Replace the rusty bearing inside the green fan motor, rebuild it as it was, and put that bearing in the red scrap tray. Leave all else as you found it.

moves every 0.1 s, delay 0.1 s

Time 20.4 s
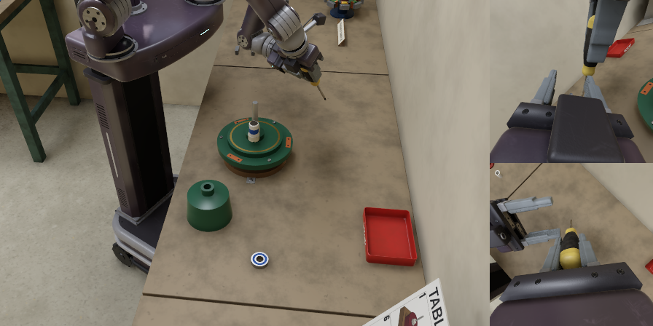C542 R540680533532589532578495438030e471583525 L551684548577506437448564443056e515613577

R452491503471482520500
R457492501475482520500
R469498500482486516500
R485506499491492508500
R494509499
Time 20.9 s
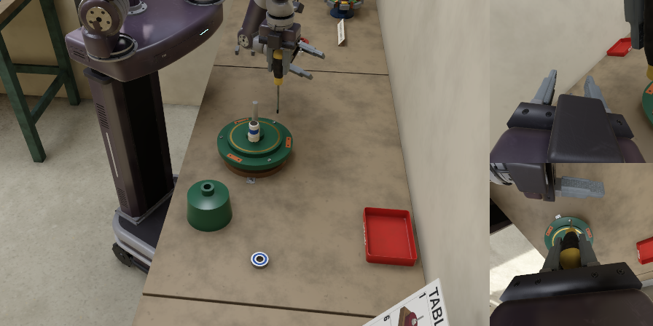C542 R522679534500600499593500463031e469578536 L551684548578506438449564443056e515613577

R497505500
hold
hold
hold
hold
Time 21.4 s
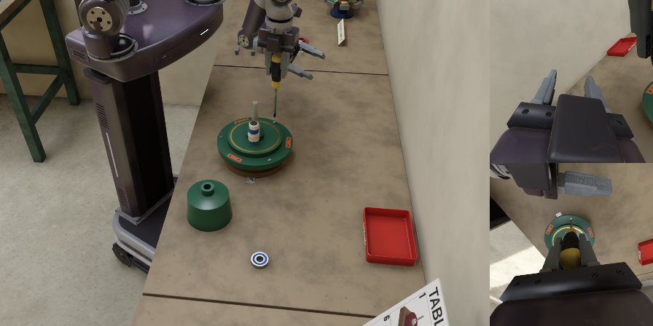C542 R522681534500600499593500463030e469579536 L551684548578506438449564443056e515613577

R499504499
R498509499
R498510500
R498510500
hold
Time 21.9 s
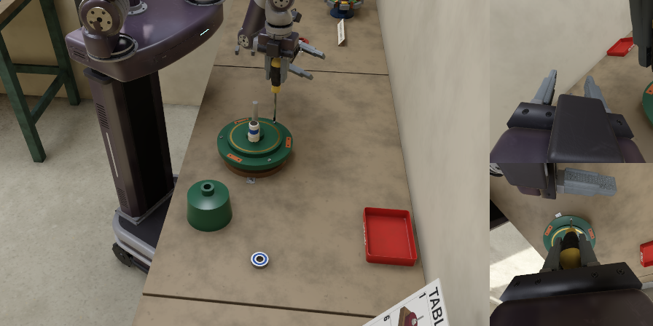C542 R522686534500600499593500463031e471581535 L551684548578507438449564443056e515613577

R498501500
hold
hold
R499501500500476500500
R499502500500452500500
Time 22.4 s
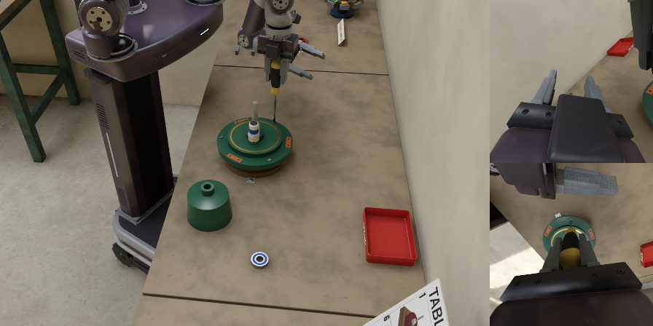C542 R522686534500600499597500477031e471581535 L551684548578507438449564443056e515613577

R498501500500443500500
R498501500500443500500
R498501500500442500500
R499501500500442500500
R499501499500442500500
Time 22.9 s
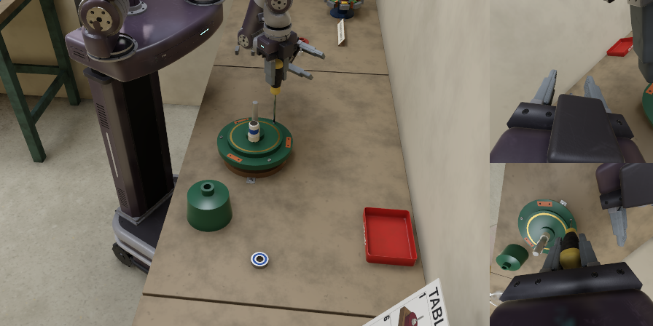C542 R522686534501600500567499575031e471581535 L551684548578506438449564443056e515613577

R499501499500442500500
R498501500499442499500
R498501500499442499500
R499501500499442500500
R499501499500442500500
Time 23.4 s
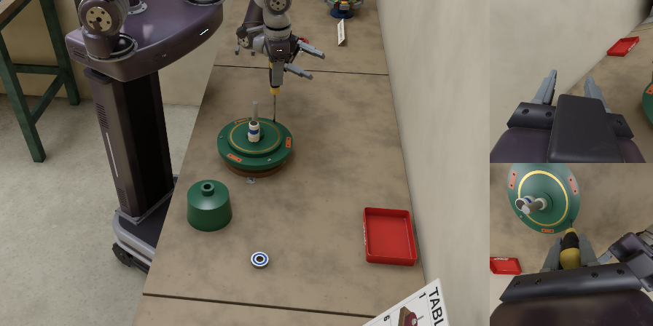C542 R522686534501600501464499593031e471581535 L551684548578506438449564443056e515613577

R499501499500442500500
R499501500500442499500 L499499500
R499501500499442499500
R499501500500442499500
R499501500500443499500
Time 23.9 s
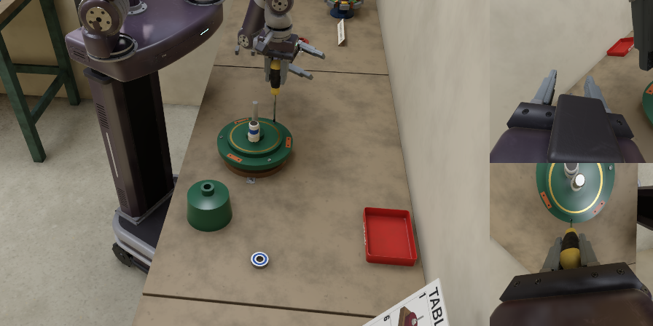C542 R522686534500600502401500511031e471581535 L551684548578506438449564443056e515613577

R499501500500442499500
R499501500500442499500
R499501500500442499500
R499501500500442499500
R499501500500446500500
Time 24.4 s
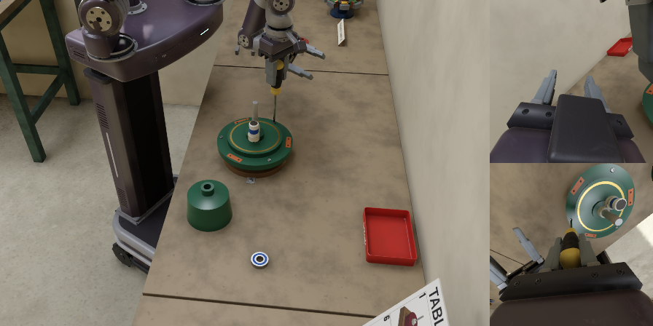C542 R522686534499600501444500417031e471582535 L551684548578506438449564443056e515613577

R499498500500466500500
R499495500500491499500
R499495500500522500500
R498497500500546500500
R498499500499555500500
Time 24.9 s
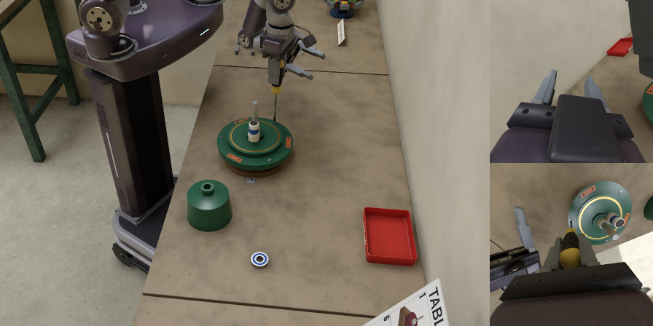C542 R522685534499600501439501421031e471581535 L551684548578506438449564443056e515613577

R498499500499556500500
R499499500500558500500
R499499500500558500500
R499499500500557500500
R498498500500557500500
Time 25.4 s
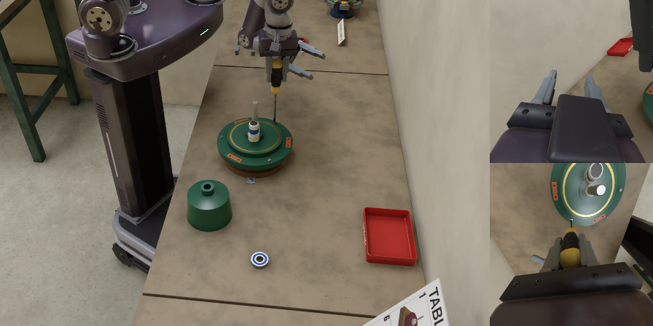C542 R522685534501600502401500516031e470581535 L552684548578507438449564443056e515613577

R498498500500558500500
R499499501499557500500
R499499501500557500500
R499499500500558500500
R499499500500557500500
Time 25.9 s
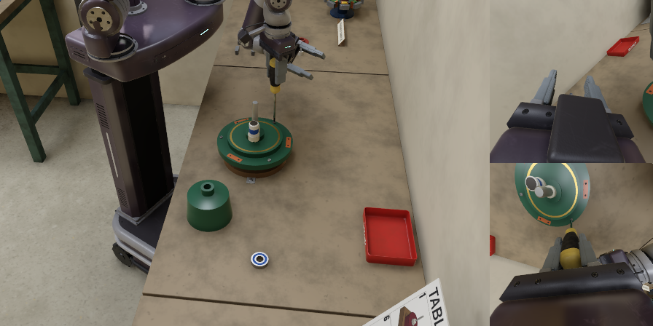C542 R522684534502600501469500595031e469580535 L552684548578507438449564443056e515613577

R499499500500557500500
R499499500500558500500
R499499500500557500500
R498499501500558500500
R498499501500557500500
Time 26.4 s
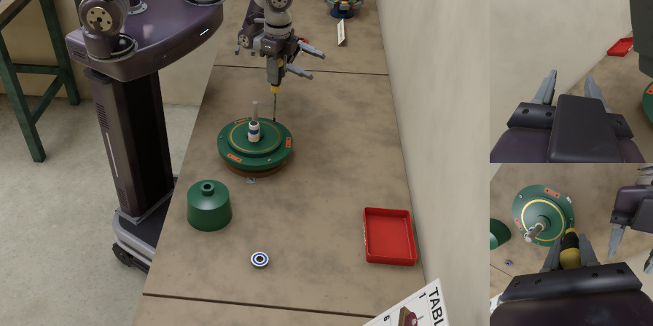C542 R522684534501600499570500572031e470581535 L552684548578507438449564443056e515613577

R499499500500558500500
R499499500500558500500
R499499500499557500500
R499500500499553500500
R499502500500533499500
